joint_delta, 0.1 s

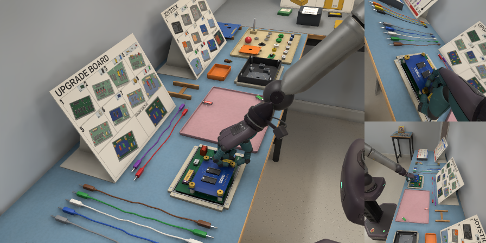R joints 18 13 34 126 20 8 -37, 445 141 30, -1 -1 -100, 86 51 -1, 10, tips 18 29 106, 18 65 108, 6 43 74, -10 40 66, -22 39 59. Torso joints 596. Base. Camera 276 859 693, 33 -75 -57, -92 -39 -3

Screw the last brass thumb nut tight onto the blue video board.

R669563652468555571267501t500500499m500500500r500499499l501501500 B500500500
